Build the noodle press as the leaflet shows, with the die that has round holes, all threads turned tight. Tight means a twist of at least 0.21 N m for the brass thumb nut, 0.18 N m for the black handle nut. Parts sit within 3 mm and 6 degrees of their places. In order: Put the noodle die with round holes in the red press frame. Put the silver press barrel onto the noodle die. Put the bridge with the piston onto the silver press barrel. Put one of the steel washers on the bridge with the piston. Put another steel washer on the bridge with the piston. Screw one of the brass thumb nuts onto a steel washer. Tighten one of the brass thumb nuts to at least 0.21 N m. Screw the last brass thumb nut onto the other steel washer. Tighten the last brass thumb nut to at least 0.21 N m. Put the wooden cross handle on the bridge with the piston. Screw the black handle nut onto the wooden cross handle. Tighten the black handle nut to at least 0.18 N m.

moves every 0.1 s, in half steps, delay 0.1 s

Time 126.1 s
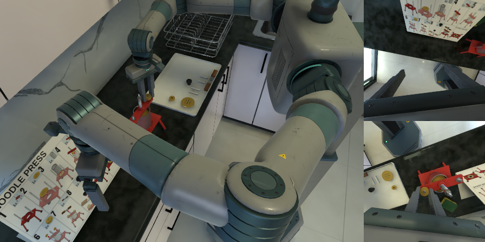C551 R465709452500600500417500445027e495647531 L454669337500600500505500600128e527598292

hold
R502498501500518500500
hold
hold
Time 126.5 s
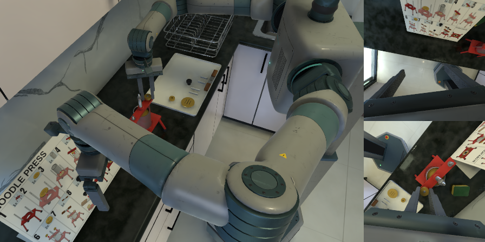C551 R465709452500600500401500483027e495648531 L454669337500600500505500600128e527597292

hold
R502498501500500500515
hold
hold
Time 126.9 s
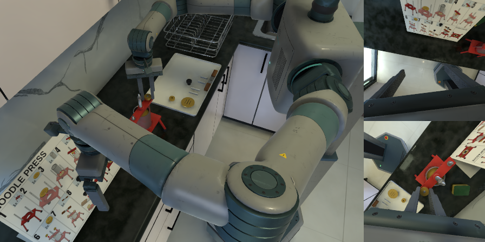C551 R465709452500600500401500484029e495648531 L454669337500600500505500600128e527597292

hold
hold
hold
R503480503
R505460504500496500500
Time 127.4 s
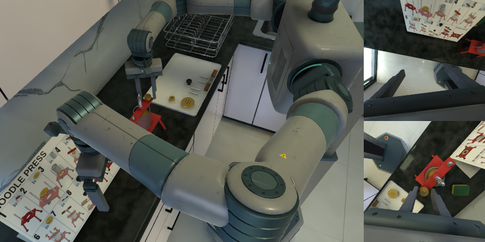C551 R465709451500600500401500484042e495648531 L454669337500600500505500600128e527597292

R507440509500478500500
R510434517500458500500
R514444525500444500500
R515462527500440500500
